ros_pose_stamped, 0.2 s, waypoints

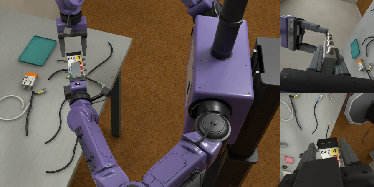R 526 -60 1127, 0 17 -98, -95 -30 -5, 60. L 506 3 1108, 31 -95 0, -1 0 -100, 24. Camera 231 833 2049, 4 -63 -78, -99 -11 4
right_pose: {position: {x: 0.5258, y: -0.0599, z: 1.1274}, orientation: {x: -0.805, y: 0.587, z: 0.053, w: 0.069}}
right_gripper: {position: 0.0595}
left_pose: {position: {x: 0.5058, y: 0.0034, z: 1.1085}, orientation: {x: -0.115, y: 0.699, z: -0.697, w: 0.111}}
left_gripper: {position: 0.0241}

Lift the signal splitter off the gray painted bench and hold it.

right_pose: {position: {x: 0.5239, y: -0.0647, z: 1.1393}, orientation: {x: -0.808, y: 0.583, z: 0.053, w: 0.069}}
left_pose: {position: {x: 0.5054, y: 0.0031, z: 1.1091}, orientation: {x: -0.114, y: 0.699, z: -0.698, w: 0.111}}
left_gripper: {position: 0.0004}
